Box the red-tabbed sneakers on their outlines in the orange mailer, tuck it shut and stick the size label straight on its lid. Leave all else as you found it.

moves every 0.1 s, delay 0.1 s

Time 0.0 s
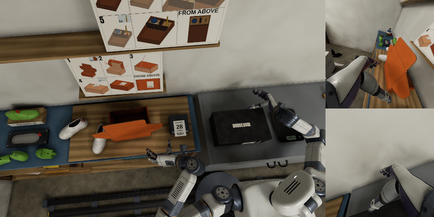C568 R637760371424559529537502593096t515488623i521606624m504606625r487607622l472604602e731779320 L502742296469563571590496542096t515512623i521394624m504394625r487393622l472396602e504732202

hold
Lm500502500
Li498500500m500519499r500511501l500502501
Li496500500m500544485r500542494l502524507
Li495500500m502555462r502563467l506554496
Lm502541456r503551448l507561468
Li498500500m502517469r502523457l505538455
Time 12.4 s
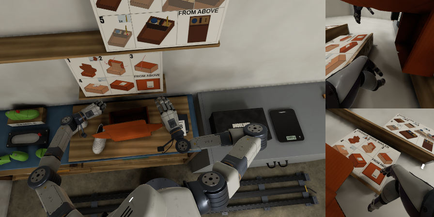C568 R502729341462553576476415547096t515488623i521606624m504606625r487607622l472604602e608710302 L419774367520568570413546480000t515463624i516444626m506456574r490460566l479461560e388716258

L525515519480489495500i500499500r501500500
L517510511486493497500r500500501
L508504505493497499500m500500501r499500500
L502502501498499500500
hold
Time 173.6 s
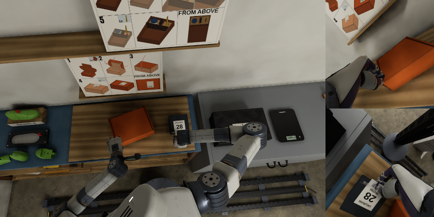C568 R534790324492570571508571430000t515539624i521552625m504552625r487548622l472550610e607709303 L445773305491597525533526409000t514461624i521452625m504451624r488449621l472410609e396749216

Rr500499500
hold
hold
hold
hold
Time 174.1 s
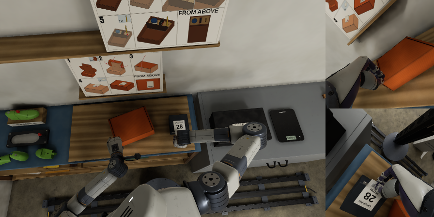C568 R534790324492570571508571430000t515539624i521552625m504552625r487547622l472550610e607709303 L445773305491597525533526409000t514461624i521452625m504451624r488449621l472410609e396749216

hold
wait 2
R500497498500500499500
R500490497
R500482496
R500476496t502512496m500496498
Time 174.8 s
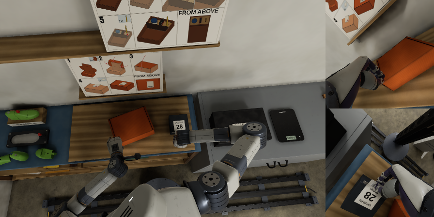C568 R534786323492570571508571430000t515540623i521551625m504551625r487547622l472550610e608708303 L445773306491597524533526409000t514461624i521452625m504451624r488449621l472410609e396749216

R501473500i499494498
R500470502
R500471503
R500476503
R500484502
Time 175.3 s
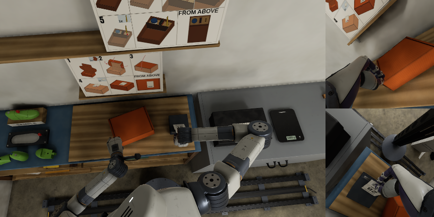C568 R534772323492570571508571430000t516541624i521552625m504551625r487547622l472550610e610702303 L445773305491597525533526409000t514461624i521452625m504451624r488449621l472410609e396749216

hold
hold
hold
hold
R495497499496503505500 Li500499500
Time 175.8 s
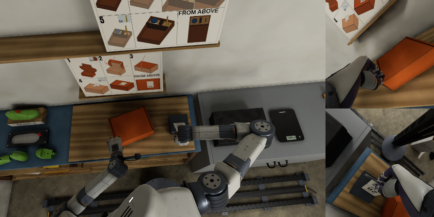C568 R534770323492570571508571430000t516541624i521552625m504551625r487547622l472550610e611702303 L445773305491597525533526409000t514461624i521452625m504451624r488449621l472410609e396749216

R490493498491507510500
R484489497487510517500
R480486497484512522500e511485492 Lt501496499
R477484499484513526500
R475483501485514528500
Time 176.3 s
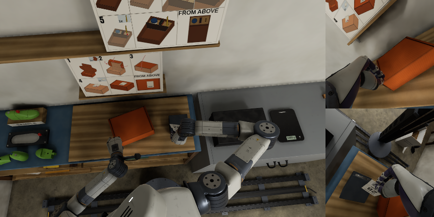C568 R525765321480581556475551417000t516541624i521552625m504551625r487547622l472550610e615696300 L445773305491597525533526409000t514462624i521452625m504451624r488449621l472410609e396749216

R474483502486514529500
R474483503486515529500
R473483506487516529500t501511496i500492497
R473484508488517529500
R472484510489518529500
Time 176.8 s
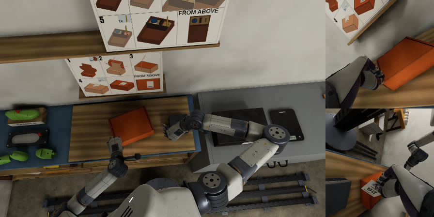C568 R512756322456578545440512421000t516540624i521551625m504551625r487547622l472550610e619695295 L445773305491597525533526409000t514462624i521452625m504451624r488449621l472410609e396749216

R472484512489519528500
R471485515488521526500
R472487517487523524500
R472488518486524521500
R473490518485525518500 Li501498500
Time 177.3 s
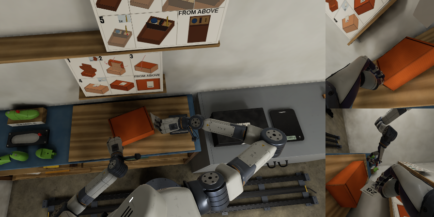C568 R497748330441564549421465451000t516540624i522551625m504551625r487547622l472550610e617704294 L445773305491597525533526409000t514462624i521452625m504451624r488449621l472410609e396749216

R472491519484526516500
R473494519484526513500
R474495519483525509500 Li500498500
R475498518481525505500 Li500498500
R476501517480525502500e466511527 Li500498500
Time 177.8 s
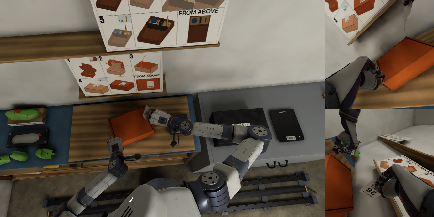C568 R484745340451568555420440503000t516540624i522551625m504551625r487547622l472550610e606710304 L446773305491597525533526409000t514461624i521452625m504451624r488449621l472410609e396749216

R476504516479525499500
R477507514478524495500
R476508512477523493500
R476511510476522490500
R476512508475521488500
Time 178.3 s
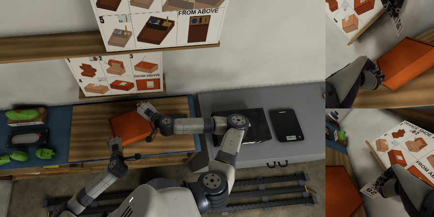C568 R473749347477589539430457557000t516540624i522551625m504551625r487547622l472550610e582715318 L446773305491597525533526409000t514461624i521452625m504451624r488449621l472410609e397749216

R476513505474519487500e441496523
R477513502474518486500e441494518
R478514500473516485500e441494513
R478515497472515485500e442496507
R478516493471513486500e444498502
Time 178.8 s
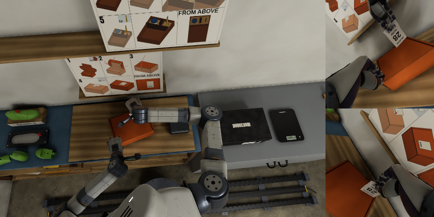C568 R461758347510599490452514587000t516540624i522551625m504551625r487547622l472550610e552713326 L445773305491597525533526409000t514461624i521452625m504451624r488449621l472410609e397749216

R479515490471512487500e446498498
R481514488472510490500
R484513488474508492500 Lt500496499
R489510490480506495500
R493506493487504498500
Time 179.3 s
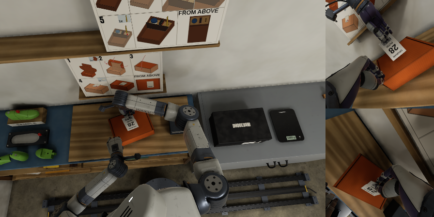C568 R453764339522580444473560575000t516540624i522551625m504551625r487547622l472550610e529713323 L445773305491597525533526409000t514461624i521452625m504451624r488449621l472410609e396749216

R497502496
R500501499499500500500
R501500500500500500500
hold
R499502501
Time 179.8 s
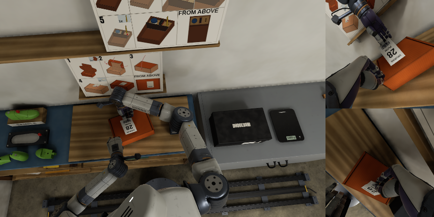C568 R452764338521577439474564572000t516540624i522551625m504551625r487547622l472550610e527714322 L446773305491597525533526409000t514461624i521452625m504451624r488449621l472410609e396749216

R498510502500497502500
R496518504500495504500
R496522507504496505500
R496521509509498505500 L501500501
R497520508510500504500 L504502509500499500500
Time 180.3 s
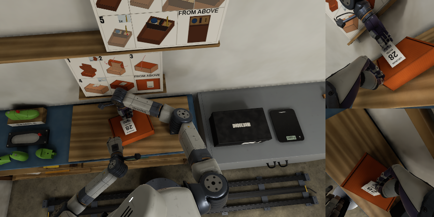C568 R450771340520580443467560573000t516540624i522551625m504551625r487547622l472550610e528717321 L445773305491597525533526409000t514461624i521452625m504451624r488449621l472410609e397749216

R498519506510500504500 L509505519500498500500
R498517505509500504500 L513508529500498500500
R499515504508500503500 L516509535500497500500
R499509502 L517510538500497500500
L516510536500497500500e524503531
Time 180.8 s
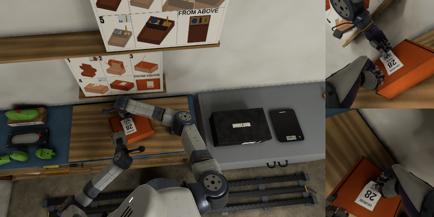C568 R449781343515589457464546581000t516540624i522551625m504551625r487547622l472550610e531721319 L452777320490597524537526411000t514461624i521452625m504451624r488449621l472410609e407753228

R500500500500500501500 L512511528
L508512518
L504513508
L501513502
Rt502512496i498492497 L500509499
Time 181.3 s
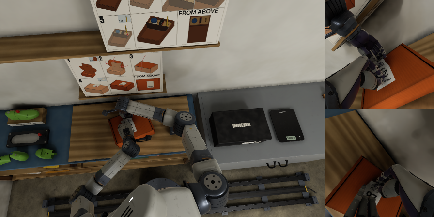C568 R449781343514589457463545581000t516540624i522551625m504551625r487547622l472550610e531721319 L456782329490597524538526411000t513461624i521452625m504451625r488449621l472410609e413753234

R499500501 L499508499t503484494i500505497m500504499l501501500
Lt504473486i498513493m501508496
Lt506467480i498516490m501510494l501502501
Lt506470481l500503501
Rt501509497i500494498m500497499 Lm501509495
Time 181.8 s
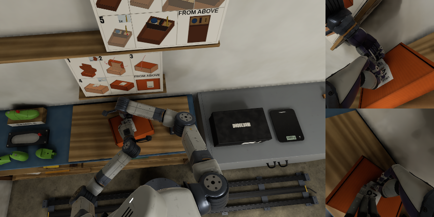C568 R449781343514589457463545581000t516540624i520551625m504551625r487547622l472550610e531721319 L456784329490597524538526411000t512454621i520451624m503451624r488449621l472412609e413754234

Rt500503499i500498499m500499500 Lt507472484i500517491l500501500
Rt500499500i500501500m500501500r500501500l500501500 Li500518491m502509496
Rt500497500i500503500m500503500r500504500l500504500 Lt507472484
Rt500495500i500505500m500505499r500506500l500505500 Li500520491l500501500
Rt500490500i500512499m500512499r500513500l500513500 Lt507472484
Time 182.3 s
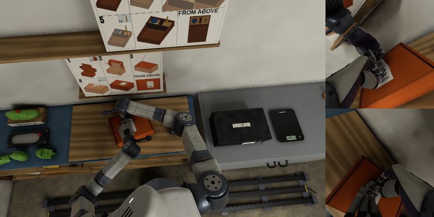C568 R449781343514589457463545581001t515538624i521554626m504554626r487549622l473552610e531721319 L456784329490596524538526411000t512453621i520450625m503450624r488449621l472413610e413754234

Rt500492500i500514499m501512499l500512500 Li499520490
Ri500512499m500507500r500508500l500507500 Lt506478489i499515493m501508497
Ri500508499m500501500r500506500l500506500 Lt504487493i500510496m501506498
Ri501505500m500499501 Lt503495497i501505498m500503499l500499500
R499499503501501500500m500498500 Lt502503500i501501500m500501500
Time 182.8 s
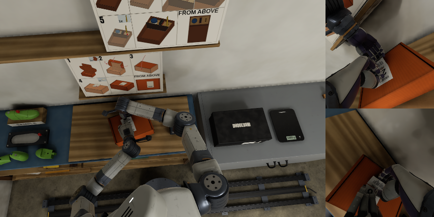C568 R449781343514589457463545581022t515529624i521568624m504565625r487563622l473565610e531721319 L456784329490596524538527411000t513452621i523451625m503449625r488449621l472414610e413754234

R498498505505500502500i500497501 Lt500505501i499498501m500500501l500499500
R497497509510500504500i500494501e509498503 L499504499l501499500
R495495513515500506500e511498504 Lt502490496i499507497m501504499
R496494515516500506500e512499503 Lt505475487i498516492m501509495
R503494512511500505500e515500503 L500505498498499499500t506469482i497519490m502513493
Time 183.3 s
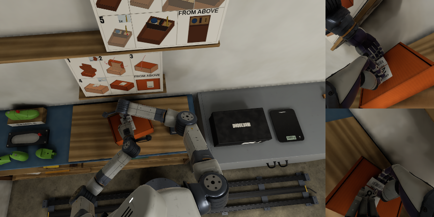C568 R447780347508595471461530587020t515529624i521565625m504563626r487565622l473567610e535721320 L455783329490596525538527411000t512454621i522451625m503447626r488449621l472412610e413754234

R514494508 L500505499496499499500t507472484
R530495506 L500504500494500498500
R542492508500500500500 L501504500492500497500t509473485
R550491511 L501504500491500496500
R553490512e550491502 L502505501490500496500t509473485i499516491
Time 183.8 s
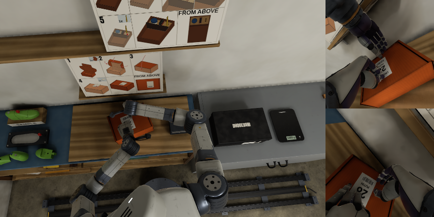C568 R460776352505597478460522589020t515529624i521565625m504564625r487565622l473567610e552720322 L455783329492598517539518410000t511450620i520454624m503446626r488449621l472412610e414753237

R554490512 L502505501490500496500t507480489i500512494m501512495l500499500
R553489511 L502505500490501495500t505488494i501507497m501509496
R549490510 L502506500491500496500t504496498i502503500m501506498l500499500
R540492509 L502507499492500497500t503504501i502499501m501504499l500499499
R530494507 L502506499493500497500t502506501i500497501
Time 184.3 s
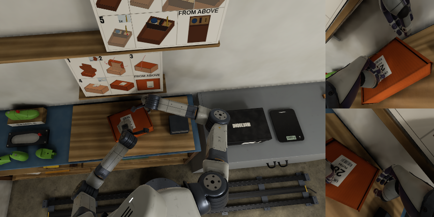C568 R487771357505597478460522589020t515529624i521565625m504564625r487565622l473567610e575716321 L456783330499600502540503408000t512451621i523453625m503447626r488449621l472411609e415751242

R519497505 Lm500503500l500499500
R510499503 L502507498497500498500t502504501l500502500
Lt502503501l501502501
hold
Li501496501
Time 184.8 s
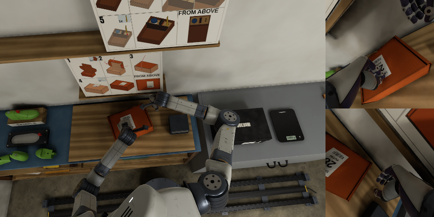C568 R494769359505597477460523589020t515529624i521565625m504564625r487565622l473567610e580714320 L456783330501600498540497408000t511456621i522454624m503448625r488449621l472411609e416751243

Ll500499500
Lt501502500l500498499
L501506498t501506502i502492503m500497502r499496501
L500507502t500524504i504475505m498480504r498483503l501497499
L498507505t500539503i504456503m499461503r498465503l500494498
L497506507t501542500i502456502m499460502r499464500l501494498e498496504
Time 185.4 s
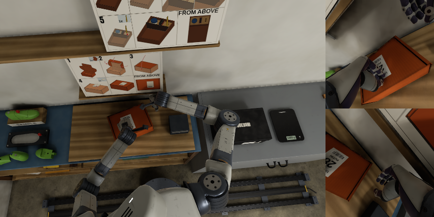C568 R494769359505597477460523589020t515529624i521565625m504564625r487565622l473567610e580714320 L456783331502600498540497408025t512477625i524438628m503436627r486432624l472409609e416751244

L494508509t502528499i499462498m500468499r499473498l501496498
L494508510t502513499i496475494m501477498r501487498l500496498
L494507509i496481493m503476497r502493498
L495506508i496486492m503479497
L495505508i499497498m502484498
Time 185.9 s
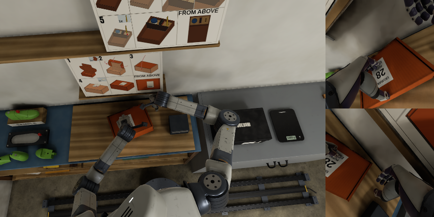C568 R494769359505597477460523589020t515529624i521565625m504564625r487565622l473567610e580714320 L454784335501600498540497408094t514505623i521393624m505398623r488404622l473406608e416749246

L496504508t501498501i501506501r500499500
L496503507t502495501i501511503m500499500
L497503504t502494502m499507502
Lt501488502i500508502m499507503
Lt501480502i500511502m499509503
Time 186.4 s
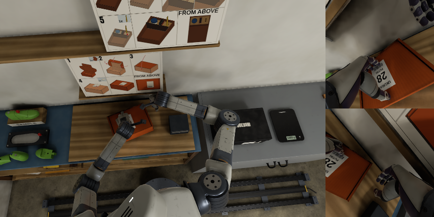C568 R494769359505597477460523589020t515529624i521565625m504564625r487565622l473567610e580714320 L453784338502600497540497408092t515505624i521401625m505394623r488403621l473406607e416748248

L499504499t501473501i500514502m499511502
R503498497t500487500i500512500m500513500r500511500l500512500 L499499499t501479500i500509501
R510493493t500476500i500524500m500523500r500525500l498523499 L499489500t500494501i500500501m499504501r500499500l499495498
R516488489t500466500i500534500m500529501r501528501l499529496 L496481496503500502500t500514500i500491499m500498500r500498500
R519486485t500474500i500527499m500530500r501525500l500521494 L492477487508500504500t499522499i500489499m500497500r500497500l499495498
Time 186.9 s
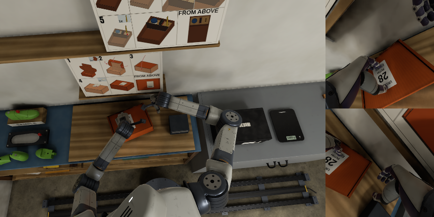C568 R497767357505597477461523589065t515507625i521588626m504586626r487587623l471590609e584713318 L452780338501600498540498408070t515490626i521408627m504403626r488402622l472403606e415748248

R518487484t500481498r500516499l502512495 L488480476512500505500r500498500
R515488486i500507498m500511499r500511499l501507497 L485481471515500506500
R509493491r500507499l500504498e511492497 L483483471516500507500m500499500e473502465
R504498497l499502499 L483484472516500507500
L483484472516500507500
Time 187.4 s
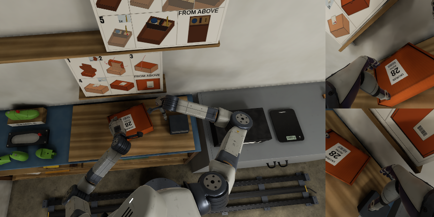C568 R504762351505597478460523589096t515488623i521605624m504606625r488606622l472603603e591709316 L444770325490597524539526411090t514506624i521401626m504401626r488400622l472400605e403749232

R500500501 L485485473515500506500
L487487476513500505500
L490490482510500504500
L494495490505500503500
L497498497
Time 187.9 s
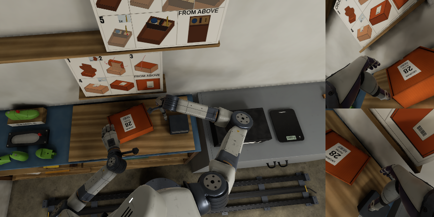C568 R504762351505597477460523589096t515488623i521605624m504606625r488607621l472604602e591709316 L438763314481588543535547419090t514506624i521401626m504401626r488400622l472400605e396748217

hold
L500500501500500500500
L500500500
hold
hold
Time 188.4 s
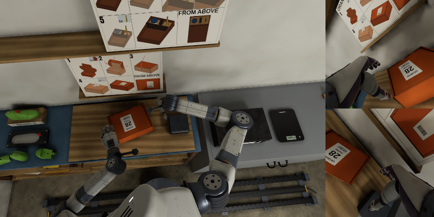C568 R504762351505597477460523589096t515488623i521605624m504606625r488607621l472604602e591709316 L438763315481588543535547419090t514506624i521401626m504401626r488400622l472400605e396748217

hold
hold
hold
hold
hold
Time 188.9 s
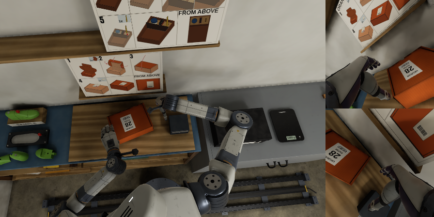C568 R504762351505597477460523589096t515488623i521605624m504606625r488607621l472604602e591709316 L438763315481589543535547419090t514506624i521401626m504401626r488400622l472400605e396748217

hold
hold
hold
hold
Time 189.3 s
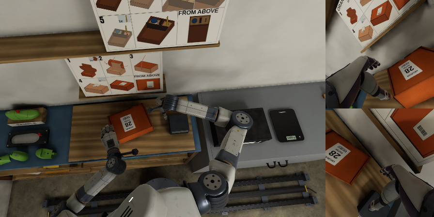C568 R504762351505597477460523589096t515488623i521605624m504606625r488607621l472604602e591709316 L438763315481589543535547419090t514506624i521401626m504401626r488400622l472400605e396748217

hold
hold
hold
hold
hold
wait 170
done
